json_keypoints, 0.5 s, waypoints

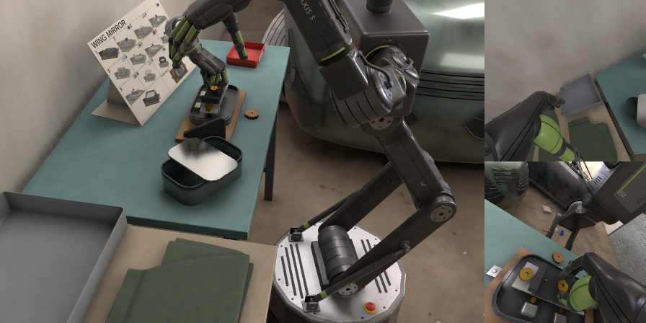R 436 -232 917, -1 -1 -100, -92 39 0, 16, tips 12 31 124, 24 62 125, 6 62 125, -10 42 56, -22 42 51. L 460 382 1353, 0 0 -100, -100 0 0, 96, tips 15 12 123, 21 -106 124, 4 -106 125, -13 -107 122, -28 -104 102. Base. Camera 480 1217 1791, -7 -77 -63, -100 9 1
{"right": {"points": [437.3, -230.7, 1036.7, 452.9, -238.8, 916.6, 419.5, -224.7, 916.8], "thumb": [12.4, 31.1, 124.2], "index": [23.5, 62.5, 124.8], "middle": [6.0, 62.2, 124.5], "ring": [-10.3, 42.5, 56.0], "little": [-21.8, 41.7, 50.7]}, "left": {"points": [459.9, 381.9, 1472.5, 401.6, 381.7, 1352.7, 517.6, 381.7, 1352.4], "thumb": [15.1, 12.0, 123.1], "index": [21.1, -105.7, 124.2], "middle": [4.0, -106.2, 125.3], "ring": [-12.5, -106.9, 121.5], "little": [-28.1, -104.4, 102.2]}, "base": [0.0, 0.0, 0.000]}

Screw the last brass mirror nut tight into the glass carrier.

{"right": {"points": [436.6, -230.6, 1036.9, 437.2, -247.3, 917.0, 435.0, -215.0, 916.9], "thumb": [11.9, 30.0, 124.3], "index": [23.5, 63.4, 124.8], "middle": [5.9, 63.2, 124.5], "ring": [-10.5, 42.8, 55.9], "little": [-21.4, 41.7, 50.6]}, "left": {"points": [459.5, 382.1, 1472.5, 401.4, 382.0, 1352.6, 517.4, 382.0, 1352.5]}, "base": [0.0, 0.1, -0.001]}
